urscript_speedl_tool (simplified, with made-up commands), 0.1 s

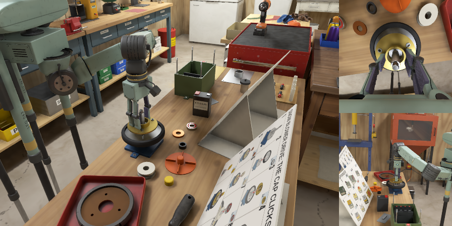R -106 455 703, 0 100 0, -61 0 -80, 48. Base. Camera 570, -1 53 85, 100 2 0

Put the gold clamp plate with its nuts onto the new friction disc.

speedl(in_tool([0.001, 0.000, 0.016, 0.00, 0.00, 0.04]), a=5)
rq_move(172)
set_base([0.000, 0.000, 0.00])
